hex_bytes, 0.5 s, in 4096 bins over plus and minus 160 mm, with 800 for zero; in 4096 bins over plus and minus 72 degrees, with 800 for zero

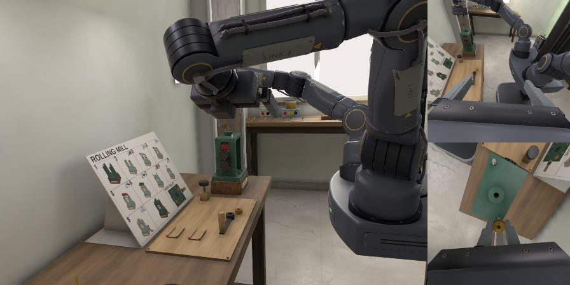R 36 201 1416, 0 100 0, -97 0 -23, 25. L 57 70 657, 39 47 79, 90 -2 -43, 110. Base. Camera 459, -1 19 98, 100 5 0

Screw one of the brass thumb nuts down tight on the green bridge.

8147F887B80680E7FFCF27FF8057FE800800800000800800800
